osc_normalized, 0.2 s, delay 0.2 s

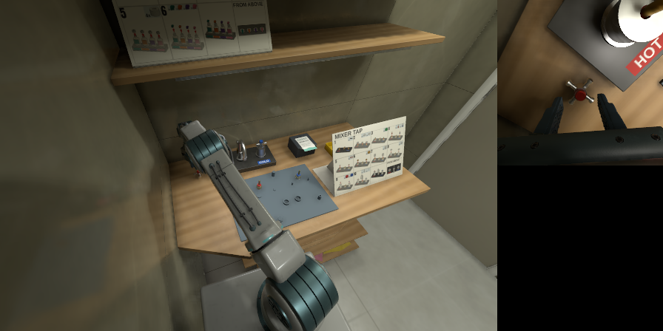R 722 177 62, -1 0 -100, -71 -70 1, 50. Base. Head -17 46. Camera 1 127 772, 67 -20 -72, -29 -96 0

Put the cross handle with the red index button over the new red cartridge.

[0.001, 0.001, -0.039, 0.000, 0.000, 0.000, 0.10, 0.000, 0.000, 0.000, 0.000, 0.000]
